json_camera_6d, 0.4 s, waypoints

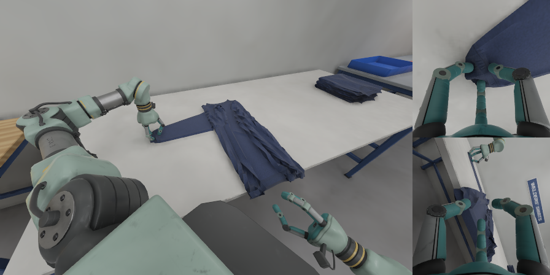R 240 196 428, -67 -51 54, 57 -82 -7, 45, tips 0 -31 147, 26 15 146, -27 15 146. L -267 -15 703, 0 73 68, 87 -33 35, 33, tips 0 24 146, 22 -13 146, -22 -13 146. Base. Head 41 43. Camera 484, 0 -73 -68
{"right": {"position": [0.240, 0.196, 0.428], "rotation": [-0.476, -0.260, -0.840, 0.566, -0.821, -0.067], "gripper": 0.045, "thumb": [0.000, -0.031, 0.147], "index": [0.026, 0.015, 0.146], "middle": [-0.027, 0.015, 0.146]}, "left": {"position": [-0.267, -0.015, 0.703], "rotation": [-0.484, -0.595, 0.641, 0.875, -0.330, 0.355], "gripper": 0.033, "thumb": [0.000, 0.024, 0.146], "index": [0.022, -0.013, 0.146], "middle": [-0.022, -0.013, 0.146]}, "base": [0.000, 0.000, 0.000], "head": [0.707, 0.750]}

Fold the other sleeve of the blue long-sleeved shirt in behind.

{"right": {"position": [0.241, 0.196, 0.428], "rotation": [-0.476, -0.260, -0.840, 0.566, -0.821, -0.067], "gripper": 0.046, "thumb": [0.000, -0.031, 0.146], "index": [0.027, 0.015, 0.147], "middle": [-0.027, 0.016, 0.146]}, "left": {"position": [-0.263, -0.015, 0.706], "rotation": [-0.484, -0.594, 0.642, 0.875, -0.327, 0.357], "gripper": 0.020, "thumb": [0.000, 0.016, 0.147], "index": [0.016, -0.009, 0.147], "middle": [-0.016, -0.009, 0.147]}, "base": [0.000, 0.000, 0.000], "head": [0.701, 0.751]}
